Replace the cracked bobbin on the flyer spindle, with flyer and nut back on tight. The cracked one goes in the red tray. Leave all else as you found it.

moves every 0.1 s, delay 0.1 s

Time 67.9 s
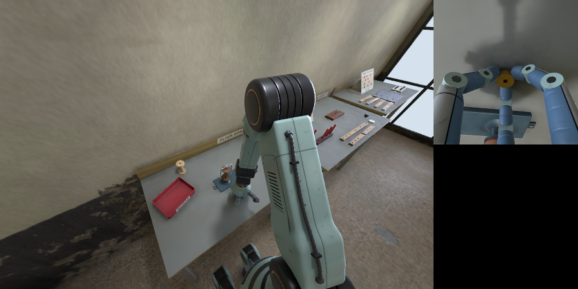C543 R528679341500600500401500484019t500482646i515508646m486509647e528533317 E468543

Rt500494500i506504500m493504500
Rt500493500i507505500m493504500
Rt500496500i507505500m492504500
Ri506504500m494503500
R500497500t500498500i507504500m493504500
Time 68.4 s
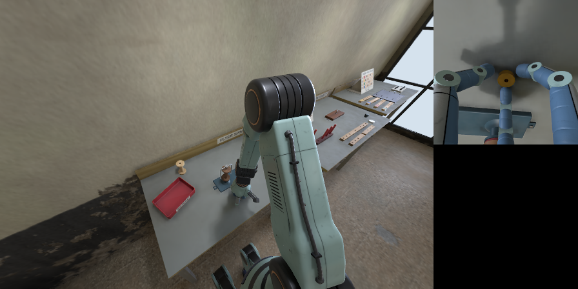C543 R528679341500600500401500484035t500474646i522513646m478513646e528533317 E468543

R500487500m497501500
R500475500501500500500i501500500m500500501
R500462501503501501500i498499500m502499500
R499453501505502502500
R498448502507502502500i498499501
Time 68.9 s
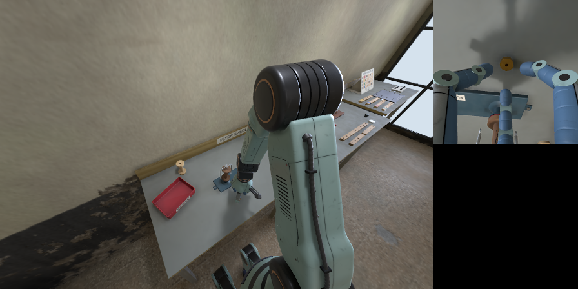C543 R528666342499600503401500485042t500472646i526515646m475514647e529526308 E468543

R498447502508502502500
R498448503509502502500
R496450507507503502500
R490455517503504501500
R482466528499504500500
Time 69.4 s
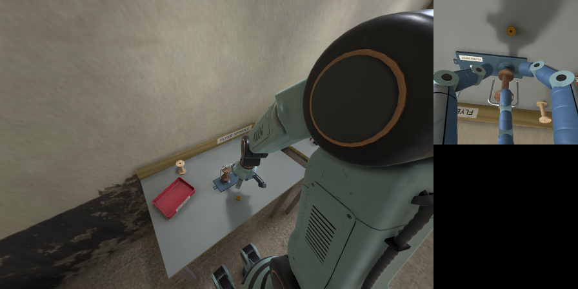C543 R526638345496598518401498490040t500472646i525514647m475514646e534511279 E468543

R476482539493503499500
R473497543489503498500i497498499m501499500
R475511541488503498500t500505499i491495497m508495498
R480520532491503499500t500501500i497498499m502499500
R489526517495502500500t500507498i491495497m509495497
